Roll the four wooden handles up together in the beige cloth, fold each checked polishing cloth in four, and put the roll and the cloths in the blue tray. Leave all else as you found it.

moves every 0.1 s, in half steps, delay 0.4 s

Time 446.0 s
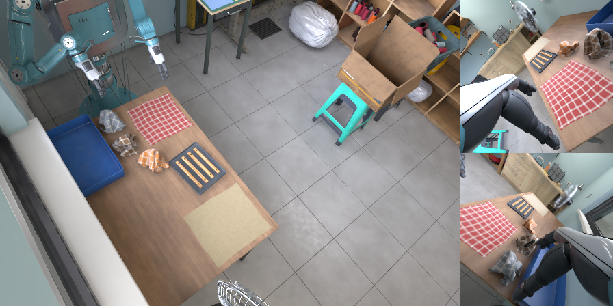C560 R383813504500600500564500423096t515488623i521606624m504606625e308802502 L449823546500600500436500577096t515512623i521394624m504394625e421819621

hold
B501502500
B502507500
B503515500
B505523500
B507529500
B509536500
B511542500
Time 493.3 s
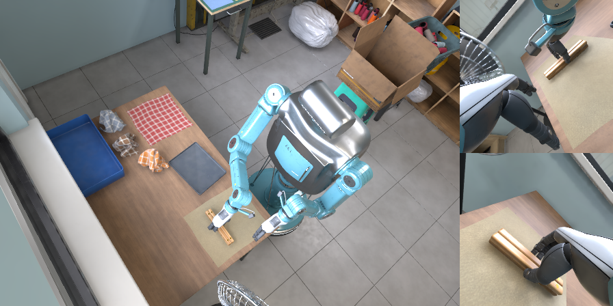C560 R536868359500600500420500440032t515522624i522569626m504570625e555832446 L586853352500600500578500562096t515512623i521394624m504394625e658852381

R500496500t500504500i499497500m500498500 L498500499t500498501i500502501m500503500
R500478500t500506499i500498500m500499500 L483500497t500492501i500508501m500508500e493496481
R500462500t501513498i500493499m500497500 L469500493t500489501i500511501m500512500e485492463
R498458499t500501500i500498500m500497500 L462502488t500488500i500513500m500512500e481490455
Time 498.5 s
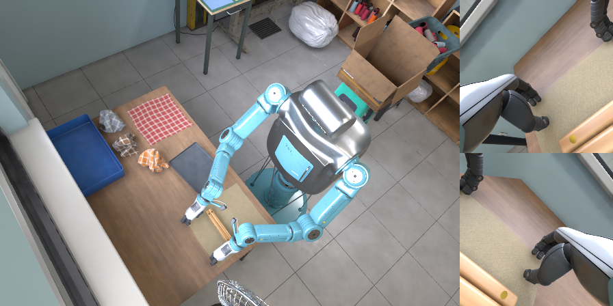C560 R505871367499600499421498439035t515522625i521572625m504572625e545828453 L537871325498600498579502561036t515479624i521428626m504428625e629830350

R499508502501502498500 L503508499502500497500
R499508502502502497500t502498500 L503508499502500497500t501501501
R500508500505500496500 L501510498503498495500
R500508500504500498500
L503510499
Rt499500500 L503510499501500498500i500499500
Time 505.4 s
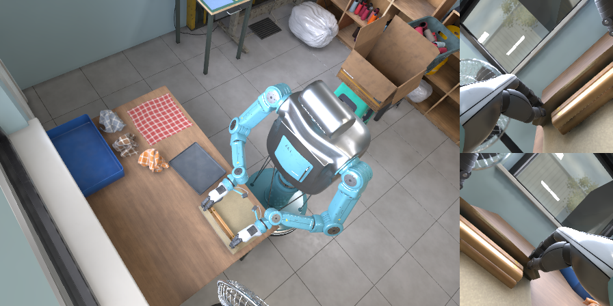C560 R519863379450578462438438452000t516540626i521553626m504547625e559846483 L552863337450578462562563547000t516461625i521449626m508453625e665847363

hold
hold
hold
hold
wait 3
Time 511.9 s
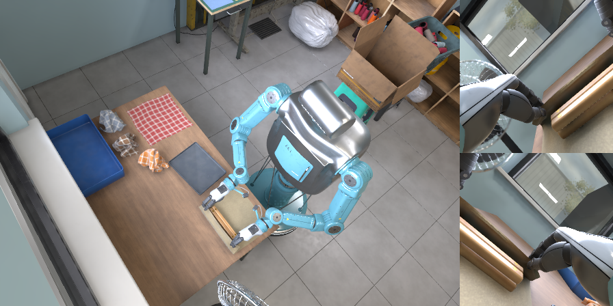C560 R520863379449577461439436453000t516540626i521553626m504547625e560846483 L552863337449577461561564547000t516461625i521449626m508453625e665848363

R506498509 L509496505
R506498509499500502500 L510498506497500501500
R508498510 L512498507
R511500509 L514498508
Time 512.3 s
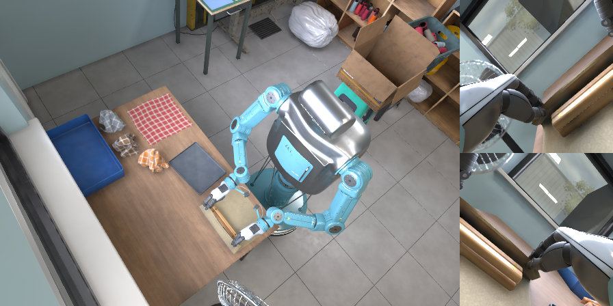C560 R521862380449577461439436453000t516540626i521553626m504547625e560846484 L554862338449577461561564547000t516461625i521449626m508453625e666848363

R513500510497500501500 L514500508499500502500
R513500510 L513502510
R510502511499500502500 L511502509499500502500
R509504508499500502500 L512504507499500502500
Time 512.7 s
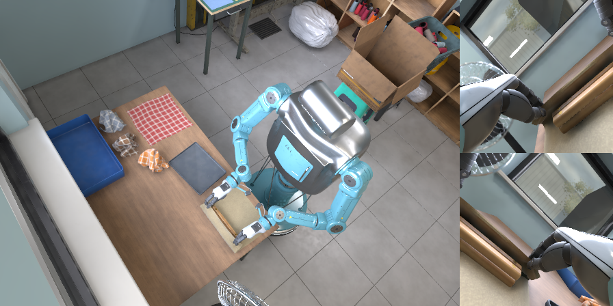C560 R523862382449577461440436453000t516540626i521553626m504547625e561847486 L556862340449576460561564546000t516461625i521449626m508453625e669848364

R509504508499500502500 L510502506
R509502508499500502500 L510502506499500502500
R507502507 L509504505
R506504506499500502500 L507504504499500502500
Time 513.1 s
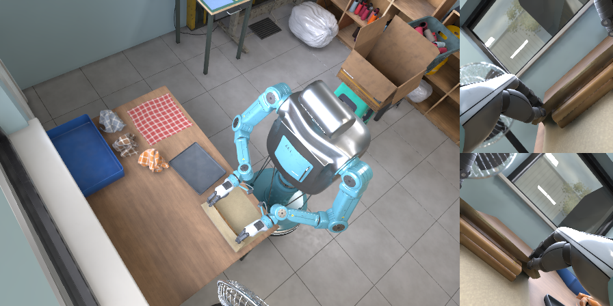C560 R526862384448575460440434454000t516540626i521553626m504547625e563847489 L559862342448575460560566546000t516461625i521449626m508453625e671849366

hold
hold
L500500500
hold
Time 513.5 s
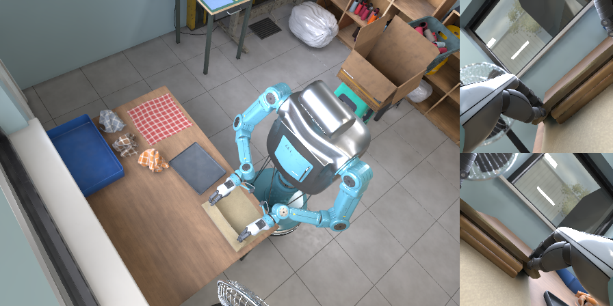C560 R528863385447574459441433455000t516540626i521553626m504547625e564848490 L560863343447575459559567545000t516461625i521449626m508453625e674849368

hold
hold
hold
hold
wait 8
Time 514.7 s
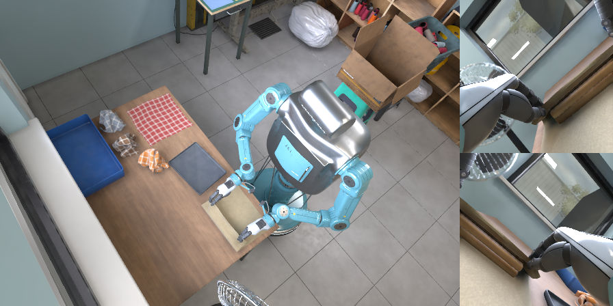C560 R528863386447574459441433455000t516541626i521553626m504547625e564848490 L560863344447574459559567545000t516461625i521449626m508453625e674849368

R503500502 L503500502
R506500506 L507500504
R507500507 L507500507
R507500507 L507500507
R507500507500502500500e500498504 L507500507
R509500505 L507502507
R509500505 L507502507
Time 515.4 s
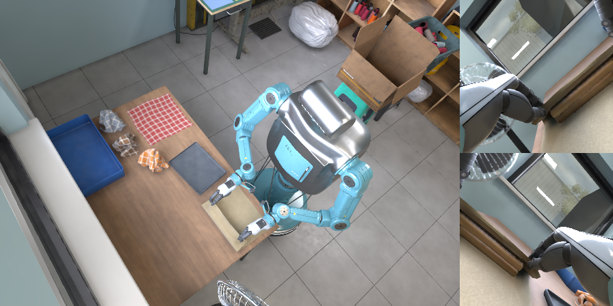C560 R528863386447574459441433455000t516541626i521553626m504547625e565848491 L561863344447574459559567545000t516461625i521449626m508453625e675849368

R507502507 L507502507
R507504507 L507504507e507500500
R506506506 L507506504e507500500
R505508503 L505508503e505500503
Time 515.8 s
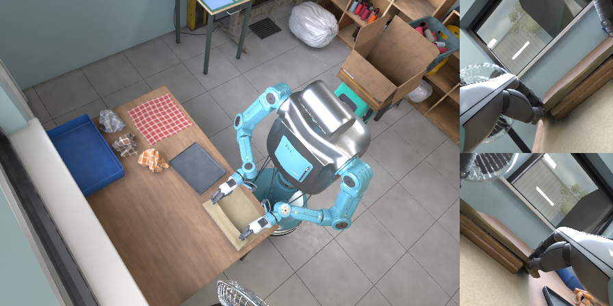C560 R530863388447574459441433455000t516541626i521553626m504547625e565848492 L563863346447574459559567545000t516461625i521449626m508453625e676849370

R505508503 L505508503e504500505
R505510503 L503510502e504500505
R503510502 L503508502e502500504
L502504501e502500501
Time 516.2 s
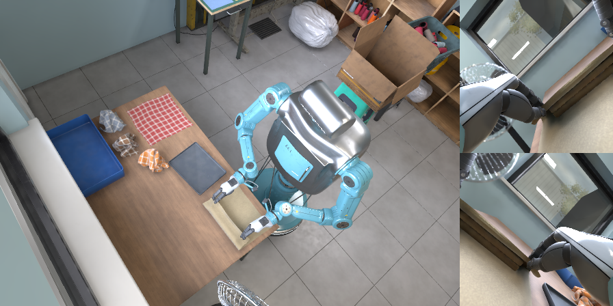C560 R532864389447574459441433455000t516541626i521553626m504547625e566848493 L564864347447574459559567545000t516461625i521449626m508453625e678849370

hold
hold
hold
hold
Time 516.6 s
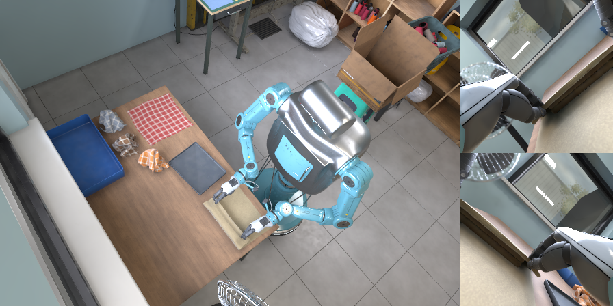C560 R532866389447574459441433455000t516541626i521553626m504547625e567848494 L565866348447574459559567545000t516461625i521449626m508453625e678849371

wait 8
R499498502t502528488i498482492m501494496 Lt502475489i498518492m497507496
R501498503501498503500t501513494i499493496m500503499 L499498502499498502500t500488495i500506497m497497499
Rt499495498i499508499m500513500 Lt499504499i500491500m499488500
R500500500500500500500t499486499i498514500m500518501 Lt499512500i499486501m500482502
Rt500484500i499514500m500517501 Lt499514500i499482500m500483501
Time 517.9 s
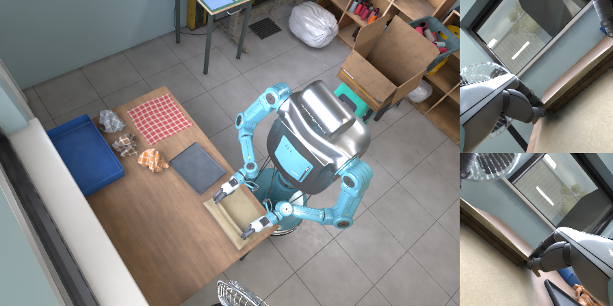C560 R532866389447574459441433455000t516540626i522553626m504547625e567848494 L565866348447574459559567545000t516461625i521449626m506453625e678849371

Rt500489500i499508500m500508501 Lt499510500i500490499m499491500
Rt500496500m500502500 Lt500503500i500497499
hold
Rt500501500i500499500 Li500501500
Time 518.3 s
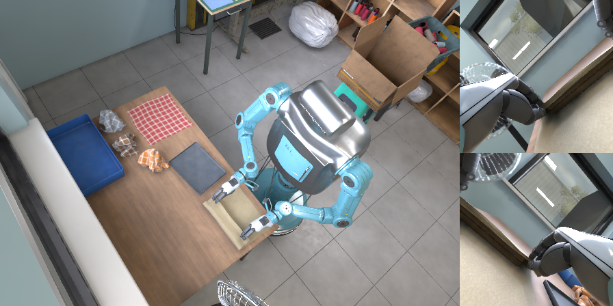C560 R532866390446574459441433455013t515534624i522562626m504562625e567848494 L565866348447574458558567545013t515467624i521439626m505439626e678849371

Rt500501500
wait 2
R507498504501500498500t500498500i500502500m500502500 L507496504501502498500t500502500i500498500m500498500
R511494509t500497500i500503500 L513494510504502498500t500503500i500497500m500497500
R514492511502500497500m500502500 L516492512504500498500
R516492512502500497500 L516492512502500497500t500501500i500499500
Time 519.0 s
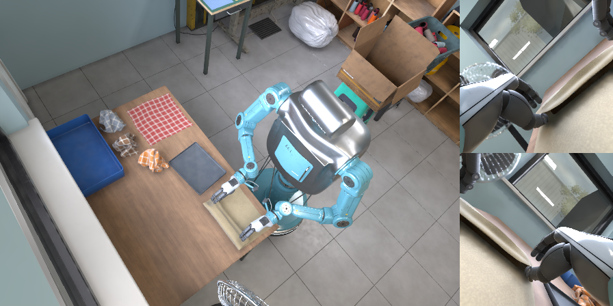C560 R532866389447574459441433455024t515527624i521566625m504567625e567848494 L565866348447574458558567545025t515473624i521433625m504434625e678849371

R518490513504500493500 L518490513504500493500
R519488514508500491500 L519486514508500491500
R518482516510500487500 L519482514510500487500
R520480517513500482500 L519480514513500482500
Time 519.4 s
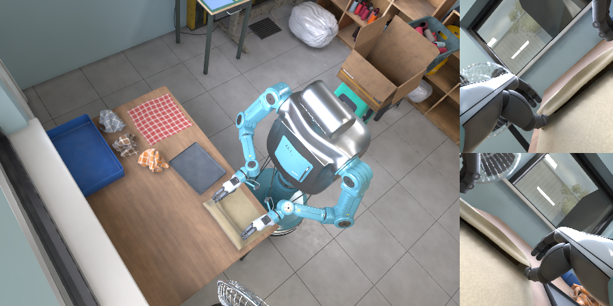C560 R535864391448576460440434454029t515525624i521569625m504569625e568848496 L568864350448575460560566546030t515476624i521431625m504431625e681849371

R520480517515500479500 L520480517515500479500e488498481
R519482514517500480500 L520482517515500479500
R519484514516500482500e493500481 L518486516515500479500
R518488513514500481500 L516488512514500481500
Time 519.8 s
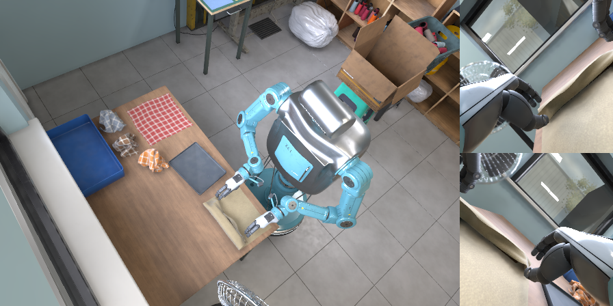C560 R539862395454582465435442450030t515524624i521569625m504569625e569848496 L572861353454582465565558550030t515476624i521431625m504431625e682848370

R514492511513500482500 L514492511513500482500
R513494510512500484500 L513492510511500486500
R511496509511500486500 L511494509510500487500
R509496508509500489500 L509496508509500489500
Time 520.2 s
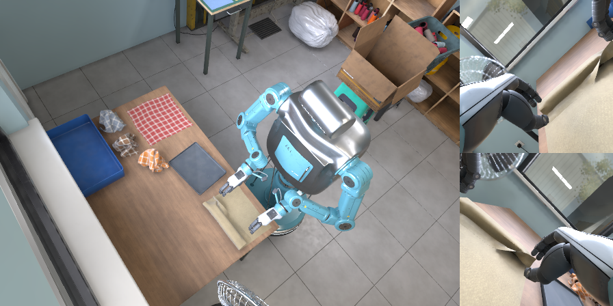C560 R544858399467591475428459444030t515524624i521569625m504569625e568849493 L577858357467591475572541555030t515476624i521431625m504431625e678848367

L504498505505500491500
L502500501502500497500
hold
hold
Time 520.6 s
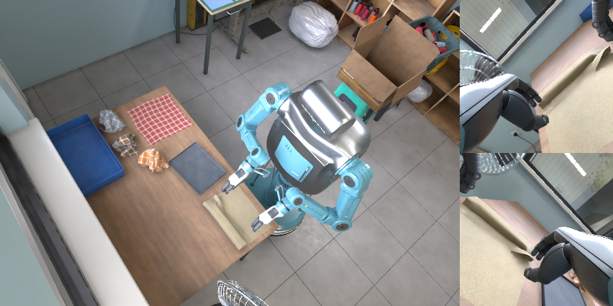C560 R547857401478596483424472441030t515524624i521569625m504569625e568849490 L580857359477596483576529558030t515476624i521431625m504431625e675848367

R506504501503500495500t500499500i500501500m500501500 L503504502502500497500t500501500i500499500m500499500
R511510505505502491500 L509510505504500493500
R512514507508502491500 L512514507508500491500
R512516507509500489500 L513518510509500489500
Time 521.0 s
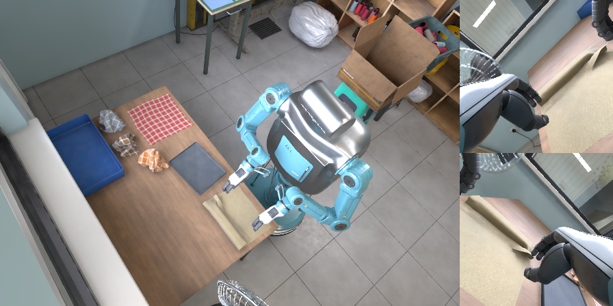C560 R548857402479597484424474441030t515524624i521569625m504569625e568849490 L580857360479597485577526559030t515476624i521431625m504431625e674848367

R514520508510500487500 L514522508508498486500
R514524508511500486500 L512524507509498485500
R512526507510500487500 L512526507510500487500
R510526506507500488500 L509526508509500489500
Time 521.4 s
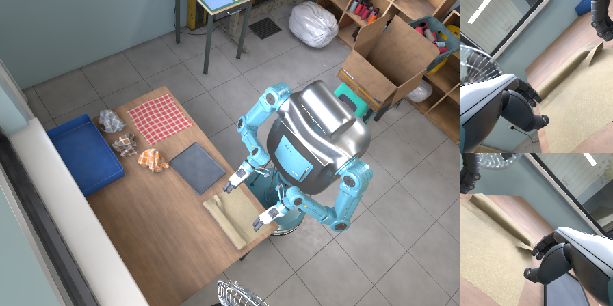C560 R550860403486598489422482440031t515524624i521570625m504570625e569850488 L583860361485598489578518560032t515476624i521430625m504430625e674849368

R507526507506500490500 L507526507508500491500
R506524506507500493500 L506524506505500491500
R504520505506500494500 L505520503504500493500
R503516502503500495500 L503516502
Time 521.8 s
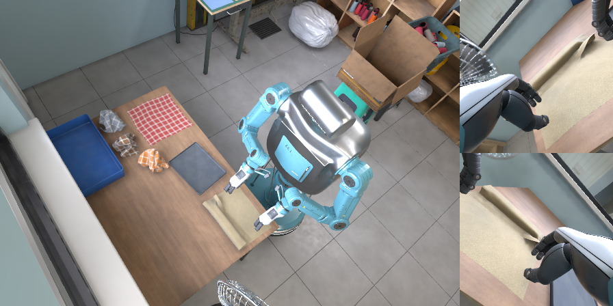C560 R553865405494600496421493439031t515524624i521570625m504570625e571850488 L585865363494600495579507561032t515476624i521430625m504430625e673849369

R502510501 L502510501501500498500
L500504500501500498500
hold
hold
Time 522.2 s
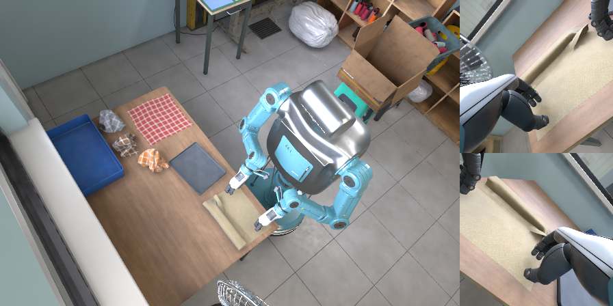C560 R555869406500600500421500439031t515524624i521570625m504570625e572850488 L587870364500600499579500561032t515476624i521430625m504430625e674849370

R500502500 L500500500
R500506500 L500504500
R499510502 L500508500
R499510502 L502512501
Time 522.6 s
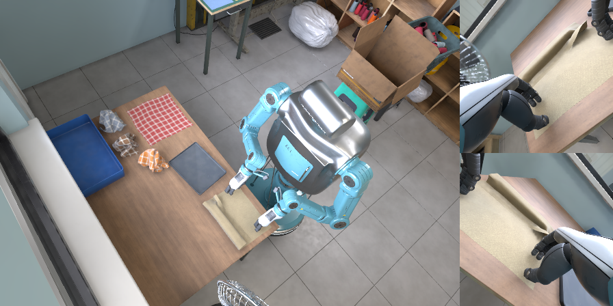C560 R555870406501600500421501439031t515524624i521570625m504570625e572850489 L587871364501600500579499561032t515476624i521430625m504430625e673849370

R499510502502500501500 L502512501
L502512501
hold
L500510500
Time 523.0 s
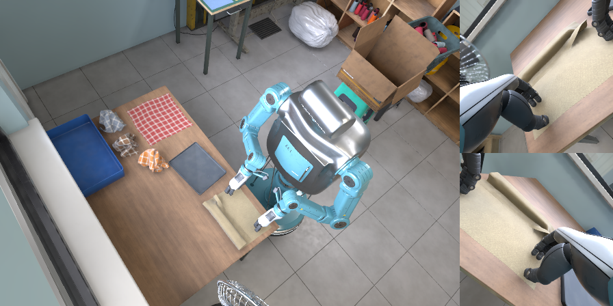C560 R555871406501600500421500439031t515523624i521570625m504570625e572850489 L587872364500600500579500561032t515476624i521430625m504430625e674849370

R499508502i501501500 L502508501
L502508501500502500500t500501501m501500501
Rm500501501
Ri500501501
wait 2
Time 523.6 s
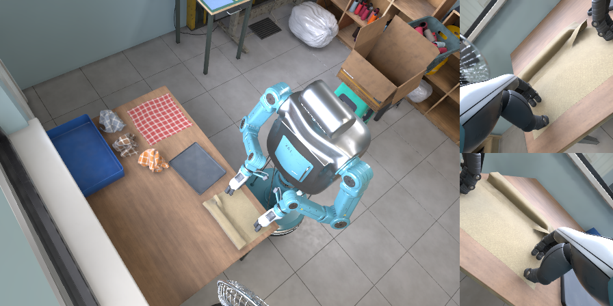C560 R555872406500600500421500439031t515523624i521570625m504570625e572850489 L587872364500600500579500561032t515476624i521430625m504430625e674849370

Lm500499500
Ri500502500m500502500
Rt500503500i500496500m500496500 L500508500t500496500i500503500m500504500
R498506499t500504500i500495500m500495500 L498508499t500495500i500504500m499505500
R497506498t500504500 L497508498501500498500t500494500i500504500m499505500
R495508497t500504500i500494500m500495500 L496506495t501493499i500504500m500506499
R495506497t500504500i500494500m500495500 L494506494t501493499i500504500m500505500
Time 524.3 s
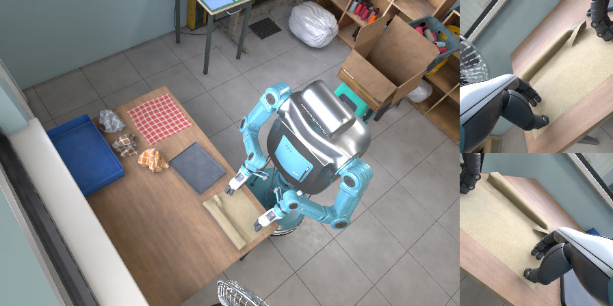C560 R555871406500600500421500439031t515523624i521570625m504570625e572850489 L587871365500600500580500561031t515476625i521430625m505430625e674849370

R497506498t500504500i500494500m500495500 L494506494t500494499i500504500m500505500
R497508498t500504500i500494500m500495500 L496506495t500496500i500504500m500505500
R497508498t500504500i500493500m500495500 L496506495t500496500i500504500m500505500
R497508498t500504500i500493499m500495500 L496506495501498498500t500496500i500504500m500505500
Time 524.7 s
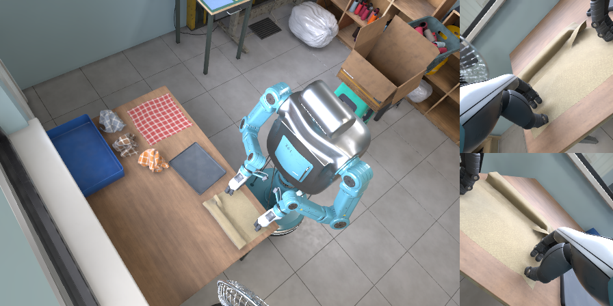C560 R554871405500600500421500439021t515528624i521564626m504563625e572850488 L586871364501600501580499561021t515472625i521435625m504437625e673849369

R497506498t500504500i500492499m500495500 L496508495t500495500i500504500m500505500
R497506498t499504500i500493499m500495500 L495508497t500494500i500504500m500505500
R497506498t499504500i500494500m500495500 L496506495t500494499i500504500m500505500
R497508498501500498500t500505500i500494499m500495500 L496508495t501492499i500504500m500505500
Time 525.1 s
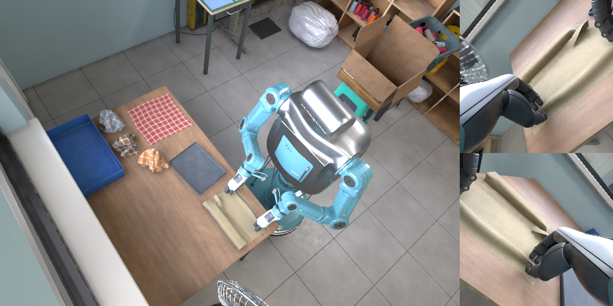C560 R553871405500600500420500439010t516533624i521558626m504557626e571850488 L585871363500600501579499561011t515468625i521441625m504443625e672849369

R497508498t500506500m500495500 Lt500492499i500504500m500505500
Rt500507500 Li500504500
R497506501t500509499 Lt500493500i500505500
Rt501508498i499496499m500498499 L501506498t500495500i500505499
